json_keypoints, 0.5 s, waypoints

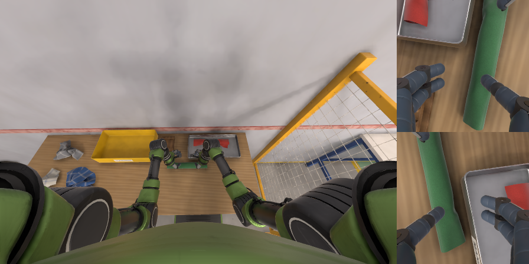R 432 13 83, 29 36 -89, 96 -10 27, 50, tips 0 -35 145, 12 33 146, -12 33 146. L 431 137 83, 30 -36 -88, -95 -12 -28, 50, tips 0 34 145, 12 -33 146, -12 -33 147. Base. Head 0 58. Camera 102 0 978, 53 0 -85, 0 -100 0
{"right": {"points": [397.5, -30.3, 189.7, 398.4, 16.0, 73.5, 465.9, 9.1, 92.6], "thumb": [0.0, -34.5, 145.3], "index": [11.5, 32.9, 146.2], "middle": [-11.5, 33.2, 146.2]}, "left": {"points": [394.9, 180.6, 188.9, 397.6, 132.9, 73.4, 464.3, 141.4, 92.6], "thumb": [0.0, 33.8, 145.3], "index": [11.5, -33.1, 146.4], "middle": [-11.5, -33.2, 146.6]}, "base": [0.0, 0.0, 0.000], "head": [-0.001, 1.014]}

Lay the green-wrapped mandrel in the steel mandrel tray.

{"right": {"points": [379.1, -8.7, 175.0, 375.4, 38.1, 59.1, 443.4, 32.1, 75.9], "thumb": [0.0, -34.2, 145.2], "index": [11.5, 32.6, 146.2], "middle": [-11.5, 33.7, 146.1]}, "left": {"points": [377.1, 204.3, 174.5, 375.1, 156.9, 59.0, 442.1, 164.2, 75.6], "thumb": [0.0, 34.2, 145.3], "index": [11.5, -33.6, 146.7], "middle": [-11.5, -33.4, 147.0]}}
